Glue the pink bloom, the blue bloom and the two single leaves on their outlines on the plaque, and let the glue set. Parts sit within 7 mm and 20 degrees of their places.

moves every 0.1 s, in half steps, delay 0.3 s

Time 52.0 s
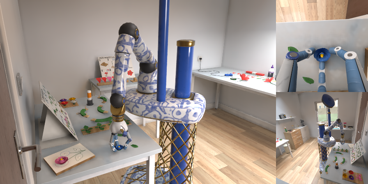C517 R476645478500600500401500510042t500471647i526515646m475514647e489507504

hold
R500492500i499500500
R500484500
R500476500m501500500
R500466500
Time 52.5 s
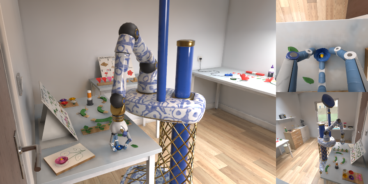C517 R476645478500600500401500510041t500472647i525514646m475514647e489506505

R501458502
R500456500m501499499
R500468500
R500482500
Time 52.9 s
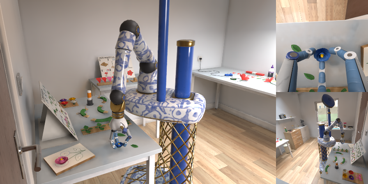C517 R476639478500600500401500510041t500472647i525515647m475515647e491501508

R500492500
Rm500499500
hold
hold
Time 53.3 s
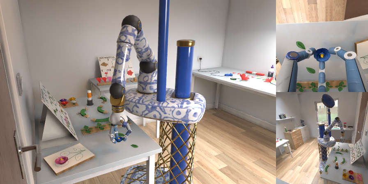C517 R476633478500600500401500510041t500472647i525515647m475514646e493498511

hold
R482498492494502502500
R462496485488504507500m501500500
R444496480480506510500
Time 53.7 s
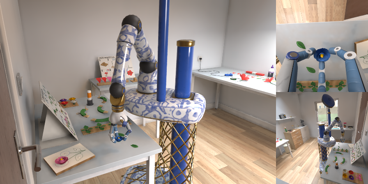C517 R476633478500600500401500510041t500472647i525515647m475514646e493498511

R434496475476508514500
R427496474472512516500
R424496473474514515500
R415496472479516513500
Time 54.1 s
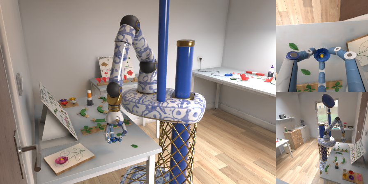C517 R467632473494599489401496514041t500472647i525515647m475514647e488498513

R411496472486516508500
R407494473496518502500
R406494476507518495500
R409494479514516488500
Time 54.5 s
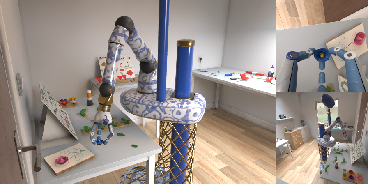C517 R449632467483595474404489526041t500472647i525515647m475514647e480501515

R412494486521514483500
R416494496522512480500
R424494503522510480500
R437496509517506484500
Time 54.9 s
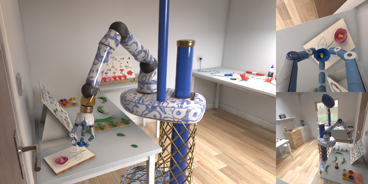C517 R429631462486598483407493537041t500472647i525515647m475514647e473510512

R454496510511504491500
R477498507
R493500503m501499500
R500498500500500500500
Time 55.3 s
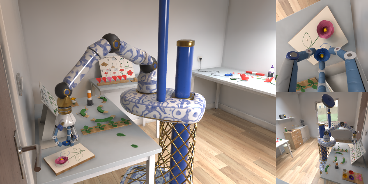C517 R414630463499600499409500542041t500472647i525515647m475514647e464523510

hold
hold
R500522500
R501542497
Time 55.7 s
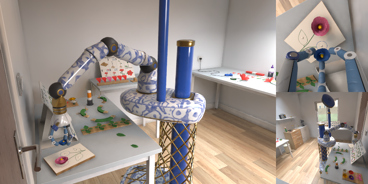C517 R412630464500600500410500543041t500472647i525515647m475514647e463524510

R501548497
R502542499
R501532502
R500520500
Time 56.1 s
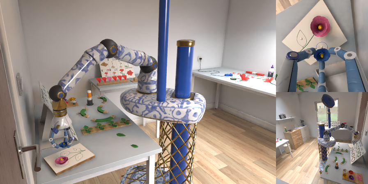C517 R412636463500600500410500543041t500472647i525515647m475514647e462528509

R500510500
hold
hold
hold
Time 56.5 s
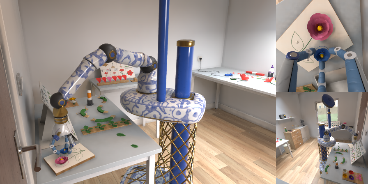C517 R412642463500600500410500543041t500472647i525515647m475514647e461532508

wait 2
Rt500499500i499500500m500500501
Ri501501500m499501500
Rt500498500i502501500m498501500
Rt500497500i503501500m498501499
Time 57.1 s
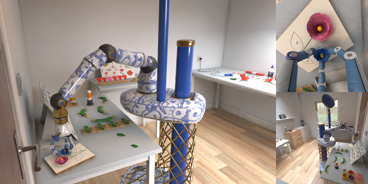C517 R412642463500600500410500543042t500471647i525515647m475514647e461532508

Rt500496500i503502500m496502500
Rm497502500
hold
Ri501500500
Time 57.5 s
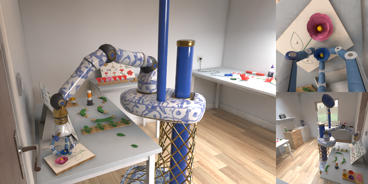C517 R412642463500600500410500543047t500468647i528516647m473516647e461532508

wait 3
R500482500
R503468501
R515468509
R525480518
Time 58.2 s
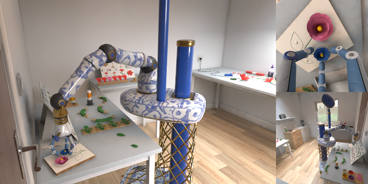C517 R412640463500600500410500543051t500467647i529517647m471517647e461531508

R529494523
R529506523
R519512514
R509514505
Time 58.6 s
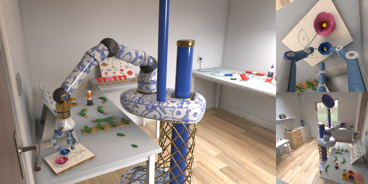C517 R417637467499600500410500543051t500467647i529517647m471517647e464523510

R500510500
R500502500
R501490502
R500482500
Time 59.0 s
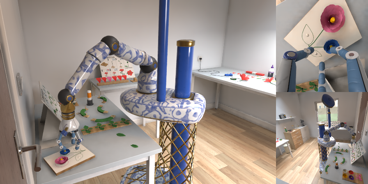C517 R419639468500600500410500543051t500467647i529517647m471517647e465522510

hold
R500496500
hold
hold
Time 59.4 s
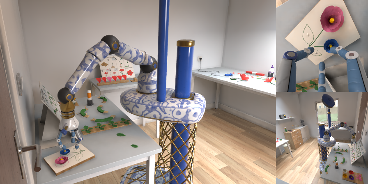C517 R419637468500600500410500543051t500467647i529517647m471517647e465521510

hold
R501480502t500502499i498499499m503498499
R504458505498500501500t500506498i493496498m507496498
R519440520493500505500t500501500i498499500m502499500
R536432535487500512500t500504499i496498499m504498499
R547430546483500518500t500499501i502501501m498501501
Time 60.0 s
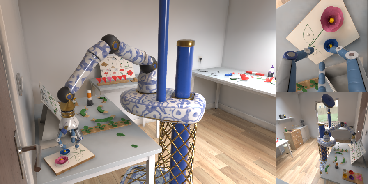C517 R419632469499600499410500543045t500469646i527515646m474515646e466517511

R551436550482500518500
R558458558481500521500t500498501
R566486566481500521500
R566514566482500518500
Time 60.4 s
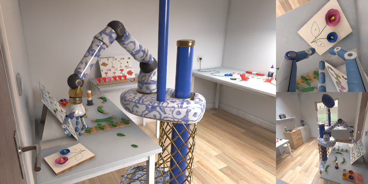C517 R427619476489599489410495543042t500470646i525515646m475515646e477496523

R559532560485502515500
R545534546489500511500
R532526530492500507500
R515514515
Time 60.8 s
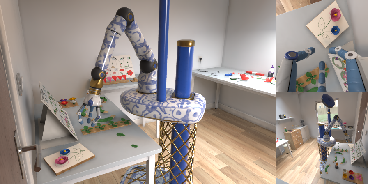C517 R440618489474593474411488545045t500469647i527515646m473515647e483487533

R504504505
hold
hold
hold
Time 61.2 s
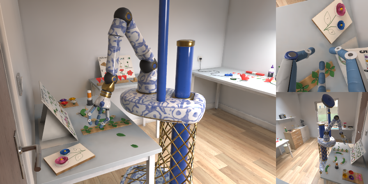C517 R445622495470591470412486546045t500469647i527515646m473515647e480488533

B500498505
B501491518
B503482536
B505475550
B506471558
B506471559
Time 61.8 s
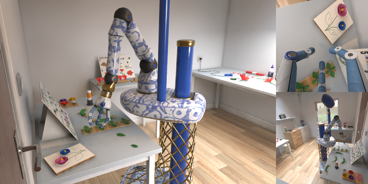C517 R448622494471591469410486542045t500469647i527515646m473515647e483488534

B504475551
B503481537
B502491519
hold
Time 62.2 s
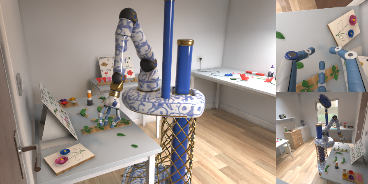C517 R464622494477591464404486525045t500469647i527515646m473515647e490488539

hold
hold
hold
hold
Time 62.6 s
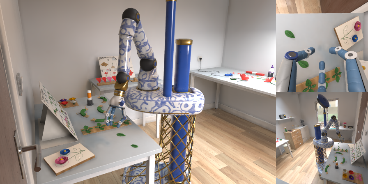C517 R466622494479591463403486522045t500469647i527515646m473515647e491488540

hold
hold
R507504517508494499500
R513510531516488496500
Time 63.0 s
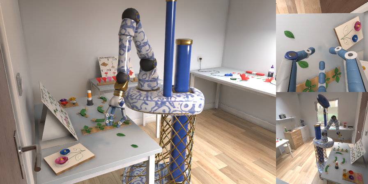C517 R467622494479591463403486522045t500469647i527515646m473515647e491488540

R514512535521484493500
R514514535526480494500
R514514533527478491500
R513516531526478489500
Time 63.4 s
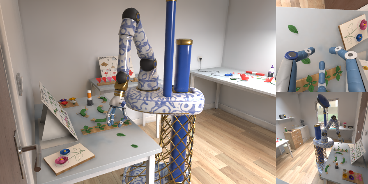C517 R469624499484594471402487513045t500469647i527515646m473515647e491487540

R511518532526480489500
R513518531524480490500
R513518531520482492500
R512520530516486491500
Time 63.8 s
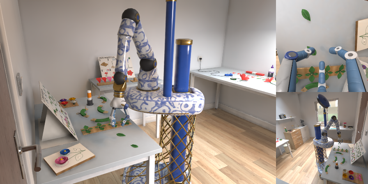C517 R472628507494599488400493494045t500469647i527515646m473515647e490489538

R507512517508492494500
hold
hold
hold
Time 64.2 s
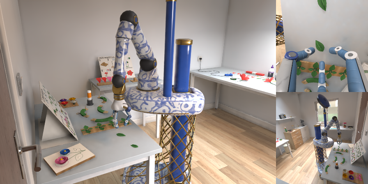C517 R474631513500600499401500483045t500469647i527515646m473515647e488491536

hold
R502516504500502500500
R504534509500504500500
R504548509500504500500
R504554509500506500500
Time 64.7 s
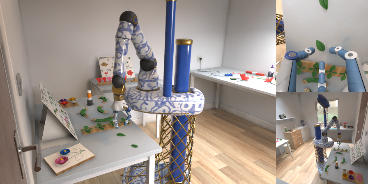C517 R475633514500600500401500484045t500469647i527515646m473515647e487492535

R500544506
R499530503
R501520502
R500514500
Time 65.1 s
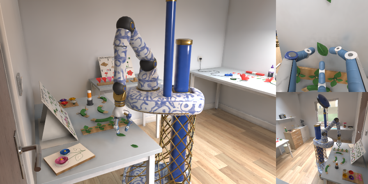C517 R475643515500600500401500487045t500469647i527515646m473515647e483500528

R500508500
hold
hold
hold
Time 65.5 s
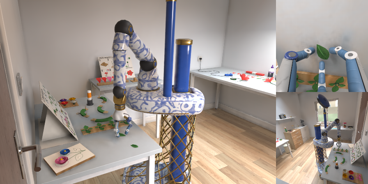C517 R475646516500600500401500487045t500469647i527515646m473515646e482503526

hold
Rt500505500i496498500m504498500
hold
Rt500505500i496498500
Rt500505500i496498500m504498500
Rt500505500i496498500m504498500
Rt500505500i496498500
Rt500505500i496498500m504498500
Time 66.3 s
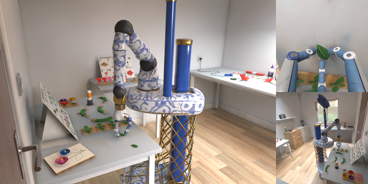C517 R475646516500600500401500487036t500474647i523513646m477513646e482503526

Rt500505500i496498500
Rt500505500i496498500m503498500
Rt500501499i498499499m501499499
Rt500502499i497498499m503498499
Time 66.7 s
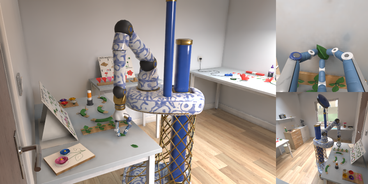C517 R475646516500600500401500487027t500479647i519511647m481511646e482503526

hold
Rt500502499
Ri497499499
hold
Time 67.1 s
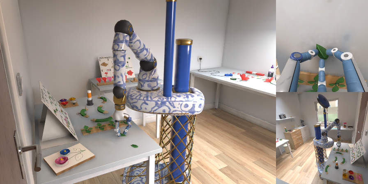C517 R475646515500600500401500487025t500480646i518510647m481510646e482503526

hold
R500496500
R500488500
R500476500
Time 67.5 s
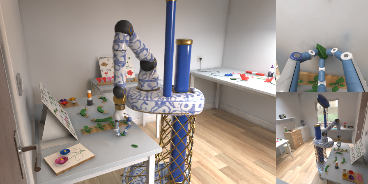C517 R475646515500600500401500487025t500480646i518510646m482510646e482503526

R500466500
R501458502
R501456502
R500466500
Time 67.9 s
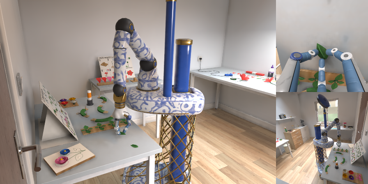C517 R475642515500600500401500487024t500480646i518510646m482510646e484499529

R500480500
hold
R500498500
hold
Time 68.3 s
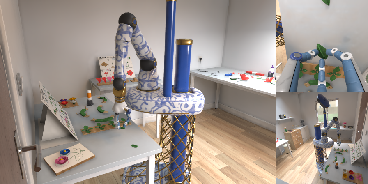C517 R475634515500600500401500487024t500481646i518510646m482510646e487493534

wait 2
R486494482498506501500
R470490463495514504500
R457486448490524506500
R452486440487530505500
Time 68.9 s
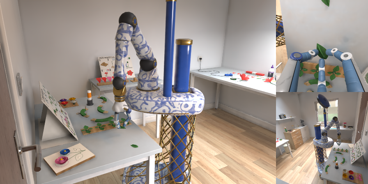C517 R475634515500600500401500488024t500481646i518510646m482510646e487493535

R452486440487534505500
R452488442489534505500
R456490445490534502500
R458494446491536499500
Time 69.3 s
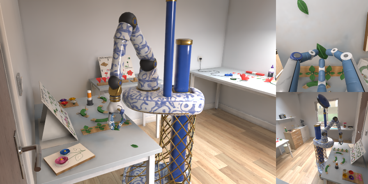C517 R464631501495600492401496511024t500481646i517510646m482510646e487494533

R458496446493536499500
R457496448495536498500
R456496447498536496500
R456498447500536496500
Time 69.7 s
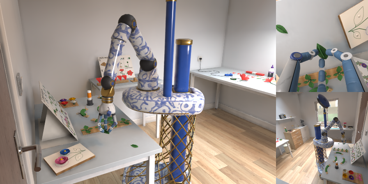C517 R454629489492599488407497537024t500481646i517510646m482510646e486497529

R458500444503534492500
R455502443505534491500
R448504437508534493500
R449504434510532492500
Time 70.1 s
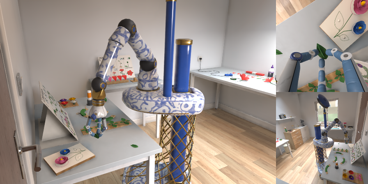C517 R446629479493599490419500558023t500481646i517510646m482510646e486505522

R455506443508524493500
R465504456505516496500
R479502476
hold
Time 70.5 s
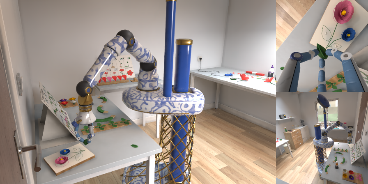C517 R436630465499600499436500577023t500481646i517510646m482510646e482522513

hold
hold
hold
R498520494
